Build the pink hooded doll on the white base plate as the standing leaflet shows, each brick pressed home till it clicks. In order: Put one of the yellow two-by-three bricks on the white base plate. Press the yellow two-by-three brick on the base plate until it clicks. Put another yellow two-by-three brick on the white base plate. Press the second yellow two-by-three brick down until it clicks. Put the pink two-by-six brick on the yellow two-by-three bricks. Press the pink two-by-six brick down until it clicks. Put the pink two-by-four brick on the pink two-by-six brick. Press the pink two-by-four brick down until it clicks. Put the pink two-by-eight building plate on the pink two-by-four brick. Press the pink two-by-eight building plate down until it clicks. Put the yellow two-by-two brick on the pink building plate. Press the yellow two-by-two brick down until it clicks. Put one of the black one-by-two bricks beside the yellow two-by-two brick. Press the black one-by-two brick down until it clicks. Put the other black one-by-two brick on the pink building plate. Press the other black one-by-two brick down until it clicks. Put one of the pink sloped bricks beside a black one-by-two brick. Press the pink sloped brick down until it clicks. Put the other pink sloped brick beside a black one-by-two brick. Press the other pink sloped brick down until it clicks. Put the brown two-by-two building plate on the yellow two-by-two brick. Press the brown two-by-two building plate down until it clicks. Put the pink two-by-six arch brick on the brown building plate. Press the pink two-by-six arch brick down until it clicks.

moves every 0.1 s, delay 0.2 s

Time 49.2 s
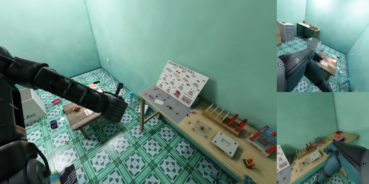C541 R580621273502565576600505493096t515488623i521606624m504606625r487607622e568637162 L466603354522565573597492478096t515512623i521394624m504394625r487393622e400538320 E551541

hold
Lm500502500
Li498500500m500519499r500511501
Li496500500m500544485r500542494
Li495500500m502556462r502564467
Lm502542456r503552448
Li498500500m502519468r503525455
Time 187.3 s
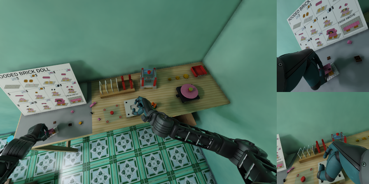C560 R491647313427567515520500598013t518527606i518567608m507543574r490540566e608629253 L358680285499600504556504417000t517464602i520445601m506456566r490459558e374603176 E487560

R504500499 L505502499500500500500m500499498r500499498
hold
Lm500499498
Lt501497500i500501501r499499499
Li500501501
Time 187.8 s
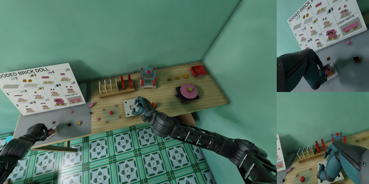C560 R493651311427567515521500598013t518527606i518567608m507543574r490540566e609633251 L360683283499600505555505417000t518462604i520448604m506456564r490458556e375606174 E487560

L501504498i500501501
L501503498
L501502498t500498500
L500501498498500499500t500499501i500499502m500500501r500500501
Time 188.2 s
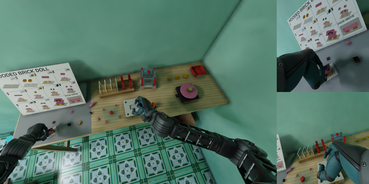C560 R493651311427567515521500598013t518527606i518567608m507543574r490540566e609633251 L360683283499600505555505417000t518462604i520449605m506455563r489457555e374606174 E487560

L498499499496500498500m500500502r501501502
L497497499496500499500t500501501i500498502r501501503
L498495499i499497502m500501506r500501505
L499494500t499511501i498486501m500500506r500500506
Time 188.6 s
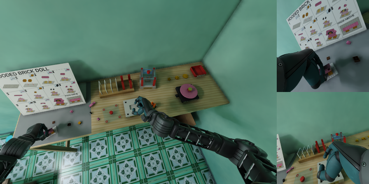C560 R491647313427567515520500598013t518527606i518567608m507543574r490540566e607629254 L358679284500600501556501417000t518461605i520448606m506455564r490457557e372600177 E487560

L500495500t500513502i498486500m500500506r500501506
L500496501i498489500m500500502r500501505
L500496501t500505500m500501504r500502503
L500495500r500501502
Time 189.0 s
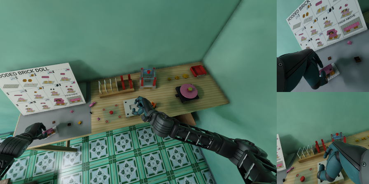C560 R491647313427567515520500598013t518527606i518567608m507543574r490540566e607629254 L358676284500600500556500417012t517472607i518435607m506456571r490459564e372599177 E487560

L500496499
L500497500
L500499500
hold
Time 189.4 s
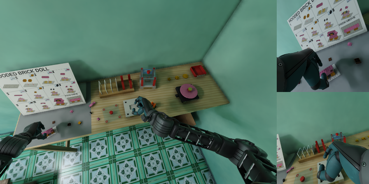C560 R491647313427567515520500598013t518527606i518567608m507543574r490540566e607629254 L358674284500600500556500417015t517474607i517433608m506457574r490460566e371597177 E487560

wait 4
L499501499
hold
hold
hold
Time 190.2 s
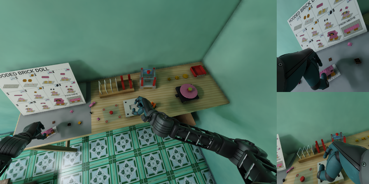C560 R491647313427567515520500598013t518527606i518567608m507543574r490540566e607629254 L357674284500600500556500417015t517474607i517433608m506457574r490460566e371597177 E487560

L499502499t500492500i501508500
L497504499t500496500i500501500
L496505499t500496499i500503499m500500498r500500498
L497504499t500493500i501505500m500499500r500500499
L497504499i500505500m500500501r500500501
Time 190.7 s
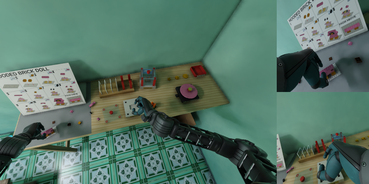C560 R491647313427567515520500598013t518527606i518567608m507543574r490540566e607629254 L356676284500600500556500417008t517470607i518436608m506457574r490460566e371598177 E487560

L496504499500501500500t500499500i500505500r500500501
L498504499t500500499i500503500
L499504499
L501507499t500498500
